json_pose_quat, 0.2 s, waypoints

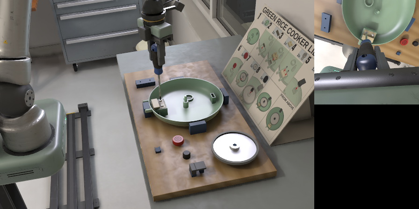R 475 35 221, 0 -1 -100, 45 -89 1, 33. Camera 349 -932 778, 9 79 -60, 98 -17 -7
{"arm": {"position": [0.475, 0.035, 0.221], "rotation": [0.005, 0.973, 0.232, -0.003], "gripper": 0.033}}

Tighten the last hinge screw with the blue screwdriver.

{"arm": {"position": [0.475, 0.035, 0.222], "rotation": [0.006, 0.890, 0.457, -0.002], "gripper": 0.001}}
